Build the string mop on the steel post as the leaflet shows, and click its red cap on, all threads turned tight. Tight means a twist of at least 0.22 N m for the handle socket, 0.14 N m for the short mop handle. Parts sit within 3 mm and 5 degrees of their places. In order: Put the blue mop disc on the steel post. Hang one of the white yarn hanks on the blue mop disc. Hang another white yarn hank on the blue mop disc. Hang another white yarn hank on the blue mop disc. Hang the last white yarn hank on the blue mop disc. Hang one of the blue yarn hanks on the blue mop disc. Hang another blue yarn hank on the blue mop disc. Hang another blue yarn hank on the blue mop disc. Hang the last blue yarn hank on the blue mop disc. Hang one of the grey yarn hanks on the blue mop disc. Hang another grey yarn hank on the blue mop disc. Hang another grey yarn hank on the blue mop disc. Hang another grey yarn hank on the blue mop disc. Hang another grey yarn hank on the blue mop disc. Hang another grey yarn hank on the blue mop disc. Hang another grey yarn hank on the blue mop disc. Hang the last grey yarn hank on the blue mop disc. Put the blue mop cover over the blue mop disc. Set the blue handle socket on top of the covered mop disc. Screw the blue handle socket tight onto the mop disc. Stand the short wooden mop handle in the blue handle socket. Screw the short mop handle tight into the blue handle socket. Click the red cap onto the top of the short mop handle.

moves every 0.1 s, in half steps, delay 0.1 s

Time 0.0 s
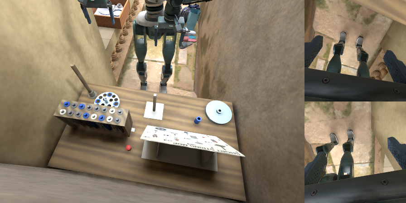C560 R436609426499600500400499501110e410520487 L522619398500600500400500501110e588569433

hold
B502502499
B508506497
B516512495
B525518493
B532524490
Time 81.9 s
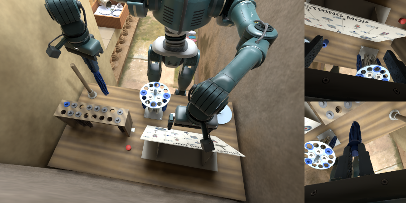C560 R448603343500600500407500538012e413556409 L532619288500600500401500514110e581571344

R606500536500480500500e520480475
R606500536499480498500e525476472
R606500536501480497500
R606498536501482497500
R606500536502482499500
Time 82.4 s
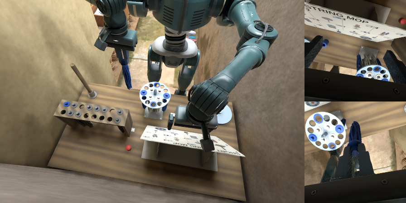C560 R473602351500600500403500523012e419551403 L532619288500600500401500514110e581571344

R606498536500480500500e552466455
R605500535500480500500e558466453
R599506532501482497500e559472455
R585516529501486497500
R558528520501490497500
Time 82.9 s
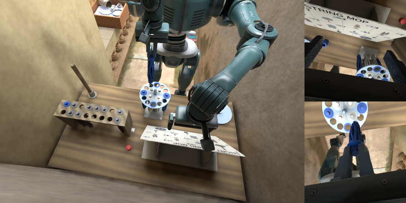C560 R503603361500600500400500505012e433543391 L532619288500600500401500514110e581571344

R530532509
R509524503
R500510500500500500500
hold
hold
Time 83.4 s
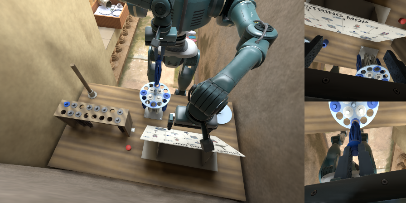C560 R509609363501600500400501501012e438543385 L532619288500600500401500514110e581571344

R500520500
R498542501
R498568501e504522483
R500584500e507526477
R501600502e511538469
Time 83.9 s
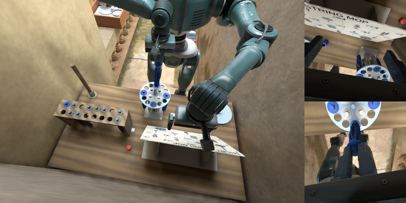C560 R509619363500600501400500501012e438546383 L532619288500600500401500514110e582571344

R501608502e513546465
R500610500e516552466
R500604500e516550469
R500582500
R500554500
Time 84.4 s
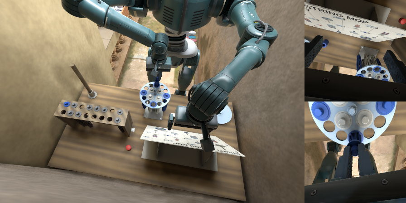C560 R509646363500600501400500501012e442558375 L532619288500600500401500514110e582571344

R500528500
hold
hold
hold
R499508503
R499518503
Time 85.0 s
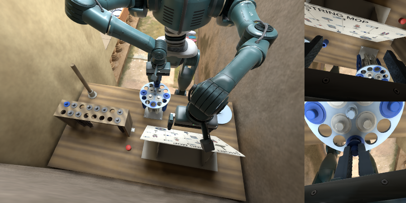C560 R509652363500600500400500501012e443562372 L532619288500600500401500514110e582571344

R499524503
R500522500
hold
R500504500
hold
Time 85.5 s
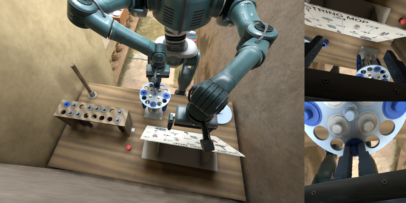C560 R509656364500600500400500501012e444565371 L532619288500600500401500514110e581571344

hold
R500500500500500500510
R500500500500500500508
hold
hold
R500488500
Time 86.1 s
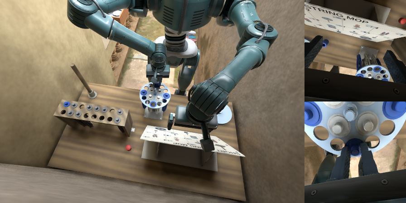C560 R509656364500600500400500501020e444565371 L532619288500600500401500514110e581571344

R500468500
R485456495500502500509
R463458490500506500500
R434472483500510500500
R411488476500514500500e432492558
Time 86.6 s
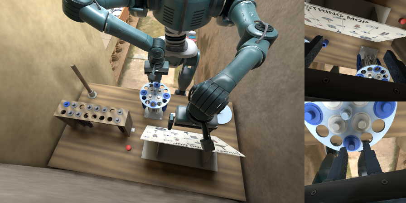C560 R505649363500600500400500503029e439561375 L532619288500600500401500514110e582571344

R395500473500516500500
R391504470500516500500
R391504470500516500500e431536570
R391504470501516502500
R389504471501518502500
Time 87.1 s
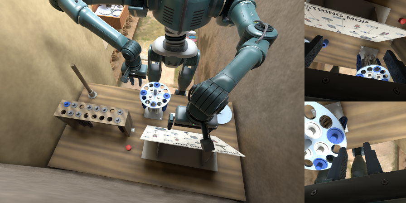C560 R479648356501600500401501517029e420563393 L532619288500600500401500514110e582571344

R389504471499516503500e459534562
R388504470498516501500
R389506471500516500500
R391504470500518500500
R391504470501518502500
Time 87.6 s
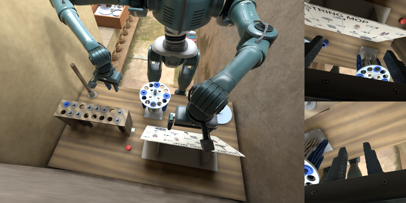C560 R450649349501600500405501531029e410571408 L532619288500600500401500514110e582571344

R390504469499516503500
R390504469498516501500e497504507
R391504470498516501500e500500500
R391502470498518501500
R391504470500518500500
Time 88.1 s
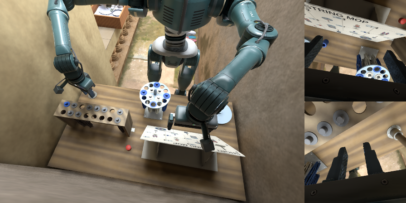C560 R424650342501600500410501544029e408573412 L532619288500600500401500514110e582571344

R390504469500516500500
R403512472499514503500
R425524479499512503500
R454534487
R478540492
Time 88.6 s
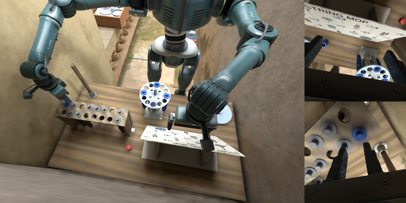C560 R395653335501600500418500557029e411577405 L532619288500600500401500514110e582571344

R495534496
R500518500
hold
R500500500500502500500
hold
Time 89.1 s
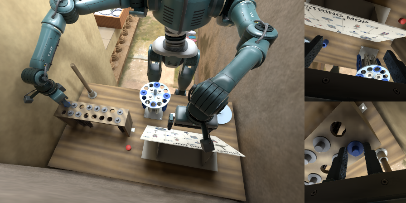C560 R392659334500600500418500558029e412580402 L532619288500600500401500514110e582571344

hold
R500502500
R500502500500500500471
R500502500
hold
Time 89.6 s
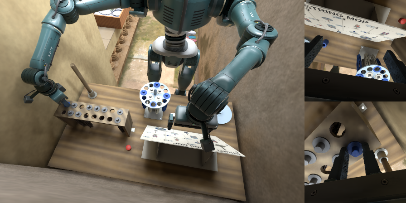C560 R392659334500600500419500559021e412580402 L532619288500600500401500514110e582571344

hold
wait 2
R500498500
R500480500
R500458500
R500428500
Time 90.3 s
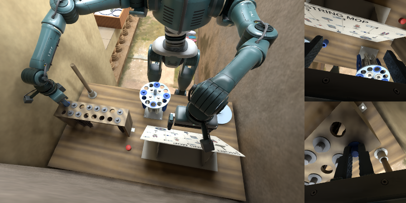C560 R392658334500600500419500559012e412580402 L532619288500600500401500514110e582571344

R500408500e496460517
R499394498e499458513
R500390500e501458509
R500388500
R500390500
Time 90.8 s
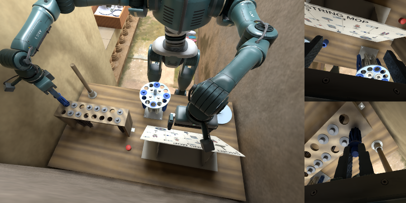C560 R392634334500600500419500559012e411571406 L532619288500600500401500514110e582571344

R502390499500498500500
R509396499
R535414499500494500500
R564440499500490500500
R587468499500486500500e502478511
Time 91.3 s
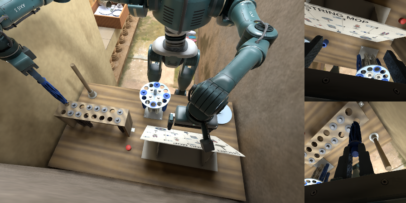C560 R395607334500600500418500557012e413562406 L532619288500600500401500514110e582571344

R603488501502484499500
R612498500502482499500
R612500500502482499500
R612498500500482500500
R612498500500482500500
